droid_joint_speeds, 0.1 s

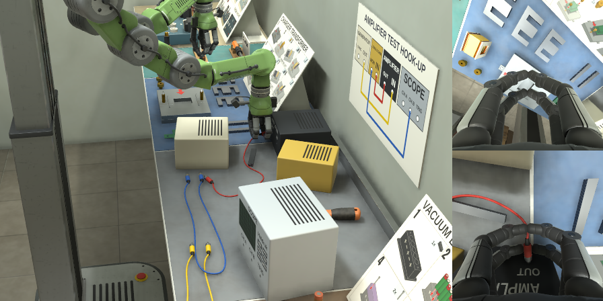R joints -29 35 5 46 148 104 86, 551 59 29, -1 0 -100, 1 100 0, 0, tips 18 -6 133, 18 6 134, -18 14 131, -18 -14 131. L joints 33 -11 63 63 114 155 -155, 429 424 189, 0 0 -100, 57 -82 0, 0, tips 18 7 146, 18 -6 146, -18 -7 146, -18 6 146. Torso joints 796. Base. Camera 134 -1748 1014, 15 86 -49, 99 -17 0

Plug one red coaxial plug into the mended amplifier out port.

[0.00, 0.00, 0.00, 0.00, 0.00, 0.00, 0.00, 1.00, 0.000, 0.055, -0.029, 0.000, -0.078, -0.048, 0.000, -0.080, -0.040, 0.000, 0.080, -0.040, 0.00, 0.00, 0.00, 0.00, 0.00, 0.00, 0.00, 1.00, 0.000, 0.000, 0.000, 0.000, 0.000, 0.000, 0.000, 0.000, 0.000, 0.000, 0.000, 0.000, 0.000, 0.000, 0.000, 0.00]
